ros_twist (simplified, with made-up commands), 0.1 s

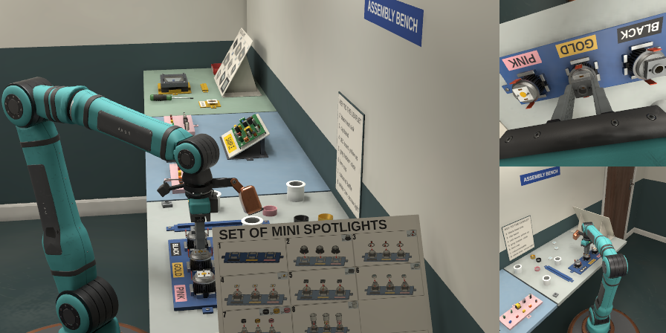R 351 -280 85, 0 0 -100, 8 100 0, 29. Base. Camera 118 -1952 858, 20 92 -33, 98 -21 -1

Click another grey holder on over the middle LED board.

twist: {linear: {x: -0.010, y: 0.001, z: -0.021}, angular: {x: 0.00, y: 0.01, z: 0.09}}
gripper: {position: 0.021}
cmd_vel: {linear: {x: 0.000, y: 0.000}, angular: {z: 0.00}}
